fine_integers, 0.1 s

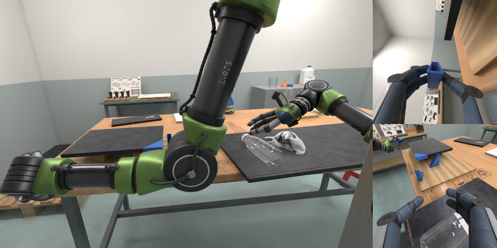R 363 128 144, 17 84 -52, 98 -20 1, 43, tips 0 -31 145, 12 29 146, -12 29 146. L 187 836 94, 70 71 4, 2 4 -100, 16, tips 0 16 145, 12 -17 147, -12 -18 146. Base. Camera -259 302 367, 94 11 -31, 10 -99 -3
36338,12839,14435,-17789,-14644,-10119,4332,0,-3094,14529,1151,2948,14650,-1152,2948,14650,18666,83556,9416,-14431,5975,-6081,1597,0,1573,14477,1151,-1715,14660,-1152,-1753,14606,0,0,0

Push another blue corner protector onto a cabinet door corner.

36303,12732,14293,-17788,-14647,-10117,4417,0,-3154,14542,1151,3006,14619,-1152,3006,14619,18642,83554,9330,-14428,5977,-6077,127,0,-19,13860,1151,-270,14093,-1151,-364,14106,-10,-23,-2
